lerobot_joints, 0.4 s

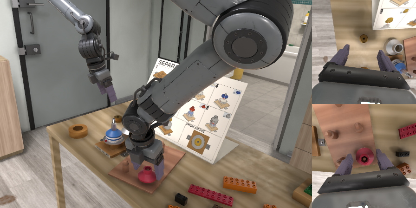R joints 49 49 -116 107 -15 -47 -74, 296 -214 46, 28 6 -96, 23 -97 0, 70. L joints 67 40 -112 104 -41 -39 -51, 426 168 132, 32 -7 -94, -20 -98 0, 84. Torso joints 605. Base. Camera -156 -654 537, 67 63 -40, 70 -71 6
{"right_j1.pos": 48.6, "right_j2.pos": 49.2, "right_j3.pos": -116.1, "right_j4.pos": 106.8, "right_j5.pos": -14.7, "right_j6.pos": -46.7, "right_j7.pos": -74.2, "right_grip.pos": 74, "left_j1.pos": 66.8, "left_j2.pos": 40.2, "left_j3.pos": -111.9, "left_j4.pos": 104.3, "left_j5.pos": -41.0, "left_j6.pos": -39.2, "left_j7.pos": -50.7, "left_grip.pos": 89, "t1.pos": 605.3, "forward.pos": 0.0, "left.pos": 0.0, "turn_left.pos": 0.0}

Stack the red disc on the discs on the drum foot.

{"right_j1.pos": 47.7, "right_j2.pos": 48.2, "right_j3.pos": -116.6, "right_j4.pos": 104.7, "right_j5.pos": -13.0, "right_j6.pos": -45.8, "right_j7.pos": -75.1, "right_grip.pos": 74, "left_j1.pos": 66.8, "left_j2.pos": 40.2, "left_j3.pos": -111.9, "left_j4.pos": 104.3, "left_j5.pos": -40.9, "left_j6.pos": -39.2, "left_j7.pos": -50.7, "left_grip.pos": 89, "t1.pos": 605.4, "forward.pos": 0.1, "left.pos": -0.1, "turn_left.pos": 0.0}
